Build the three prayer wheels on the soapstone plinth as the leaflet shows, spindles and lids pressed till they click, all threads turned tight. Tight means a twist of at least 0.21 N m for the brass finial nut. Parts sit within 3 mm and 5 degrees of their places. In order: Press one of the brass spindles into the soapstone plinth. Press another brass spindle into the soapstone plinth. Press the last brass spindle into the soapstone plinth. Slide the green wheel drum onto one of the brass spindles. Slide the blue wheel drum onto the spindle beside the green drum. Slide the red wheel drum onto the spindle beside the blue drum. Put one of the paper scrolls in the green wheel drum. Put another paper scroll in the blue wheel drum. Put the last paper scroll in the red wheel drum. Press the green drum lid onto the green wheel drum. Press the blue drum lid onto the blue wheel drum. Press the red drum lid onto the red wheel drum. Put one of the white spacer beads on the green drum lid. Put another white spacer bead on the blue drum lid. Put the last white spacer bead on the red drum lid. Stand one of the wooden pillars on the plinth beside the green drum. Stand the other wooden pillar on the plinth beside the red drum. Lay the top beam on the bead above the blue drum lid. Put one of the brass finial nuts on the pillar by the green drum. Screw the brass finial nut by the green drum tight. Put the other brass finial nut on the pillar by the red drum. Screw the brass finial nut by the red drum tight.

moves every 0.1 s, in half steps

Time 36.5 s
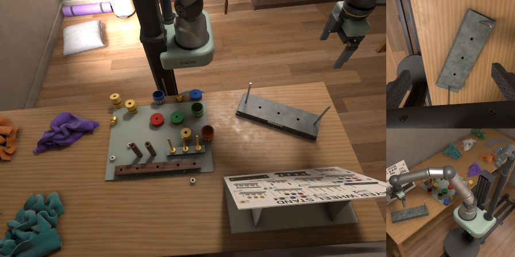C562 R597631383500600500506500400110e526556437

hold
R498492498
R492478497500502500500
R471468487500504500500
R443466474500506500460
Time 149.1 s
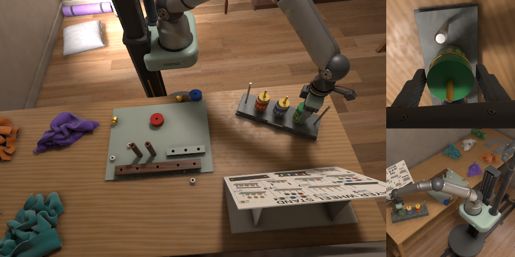C562 R594686364501600500459500409068e539587424

R500494500
R500486500
R498470500
R493446507e488472521
R482428516498500500500
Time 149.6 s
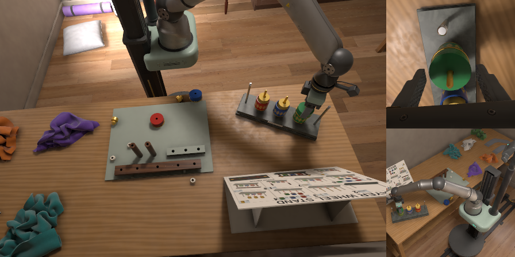C562 R593679364501600499459500409068e537583427

R460432536496500500500
R439450553494500501504
R430468563494500501500
R424480566494500501500
R423490568494500501500
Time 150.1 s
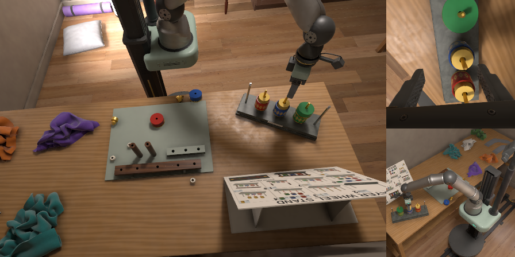C562 R578666379501600494459495409072e524564441

R423494568494500501500
R423500568494500501500
R424508566494500501500
R428524566494500503500
R434540559494500503500
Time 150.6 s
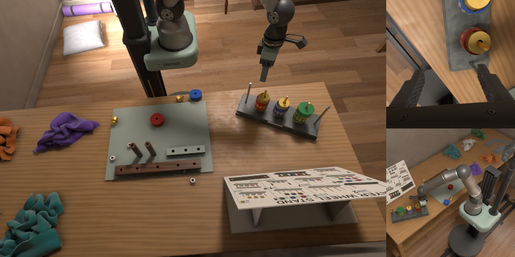C562 R557668398501599488459489410072e507552454

R448558546494500501500
R465570532
R482560516498500500500
R492538505
R498518502
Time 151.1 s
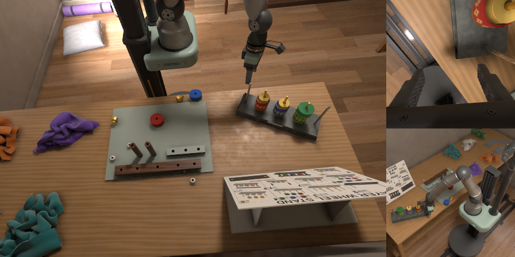C562 R549683406501599484459486410072e510553455

hold
hold
hold
B497500500
B488500500
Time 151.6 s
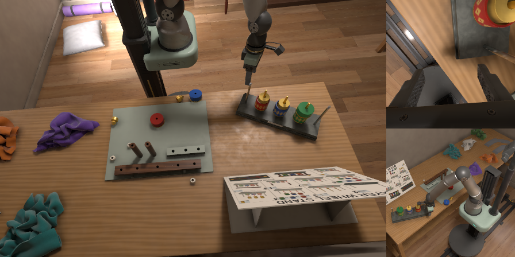C562 R548684406501599484459486410072e510553455

B474500500
B461500500
B451500500
B444500500
B439500500
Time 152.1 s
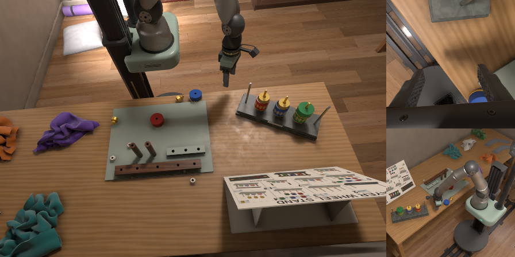C562 R523684404501599484459486410072e489553453

B439499501
B442499501
B447500500
B455500500
B466500500
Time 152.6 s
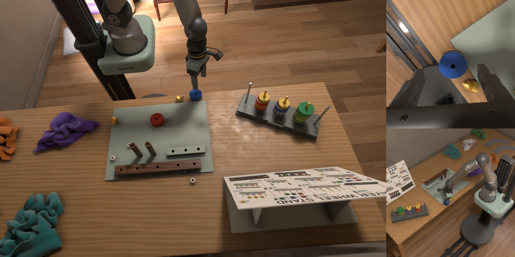C562 R494683402501599485459486410072e458553451

B479500500
R502500500 B491500500
hold
hold
hold
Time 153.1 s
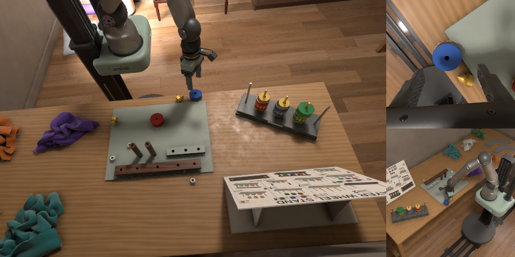C562 R491683402501599485459486410072e452553451

hold
hold
R500490500
R500484500
R498510500
R498544500
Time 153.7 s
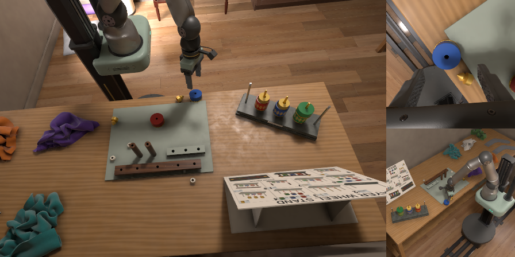C562 R490683402501599484459486410072e452553451

R500564502
R498566502
R498552500
R500532500
R500514502
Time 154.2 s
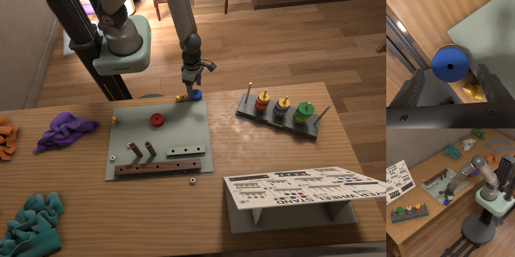C562 R490697402501599484459486410072e463560445

R500504500
hold
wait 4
R502500500
hold
hold
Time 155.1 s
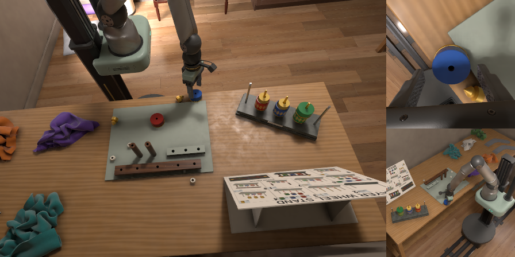C562 R490698402501599484459486410072e463560445

hold
R500510498
R500520496
R501526494
R501526494
